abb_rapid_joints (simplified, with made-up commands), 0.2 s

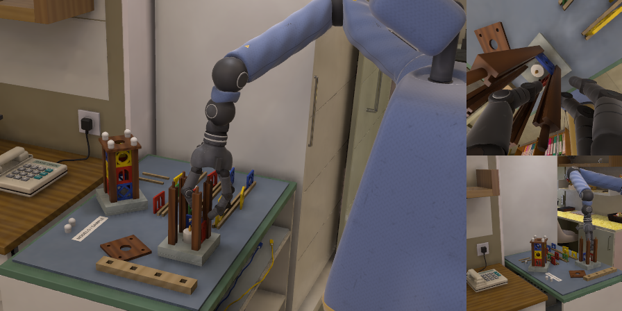R joints 109 35 -115 123 -57 6 -61, 629 -59 131, 1 23 -97, -54 -82 -20, 30, tips 0 -14 177, 15 56 178, -15 21 178. Torso joints 650. Base. Camera -287 1128 930, 53 -75 -39, -81 -58 4
MoveAbsJ [109.5,35.3,-114.7,123.3,-57.4,6.2,-60.6], v10, fine, tool0;
g_MoveTo 30.2;
Set_thumb [0.0,-14.2,177.0];
Set_index [15.2,56.3,177.9];
Set_middle [-15.2,20.6,178.3];
Set_torso [649.8];
Set_base [0.0,0.0,0.0];

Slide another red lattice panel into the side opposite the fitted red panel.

MoveAbsJ [111.2,35.7,-113.5,123.8,-58.5,8.1,-59.8], v150, fine, tool0;
Set_thumb [0.0,-14.1,177.0];
Set_index [15.2,56.9,177.7];
Set_middle [-15.2,20.5,178.3];
Set_base [0.0,0.1,0.0];
